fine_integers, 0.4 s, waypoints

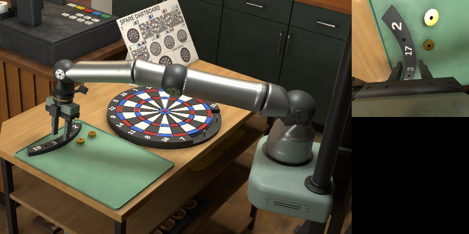R 783 112 42, 5 13 -99, -94 33 0, 43. Base. Camera 75 1518 1029, 19 -84 -50, -96 -26 7
78261,11161,4216,-17503,24680,1236,4334,0,0,0

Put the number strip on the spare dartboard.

78084,11096,2841,-17510,24672,1232,4334,-14,-12,0
